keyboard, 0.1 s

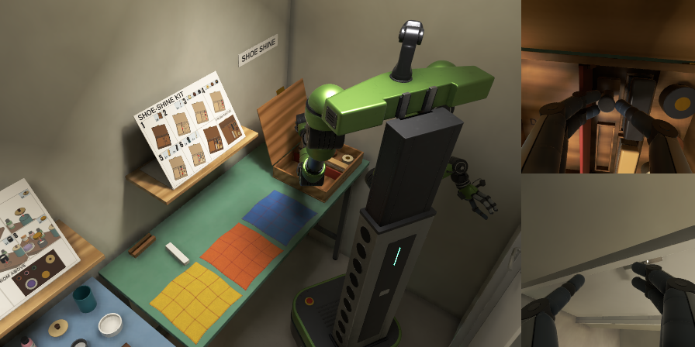R 956 1263 1208, 51 29 -81, -12 -91 -40, 66, tips 0 -42 145, 12 41 147, -12 41 146. L 242 1329 1706, -8 100 -1, 62 6 78, 20, tips 0 19 145, 12 -19 146, -12 -18 146. Base. Camera 2240, 0 66 75, 100 0 0

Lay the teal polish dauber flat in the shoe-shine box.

R> r4 L> r4 x1
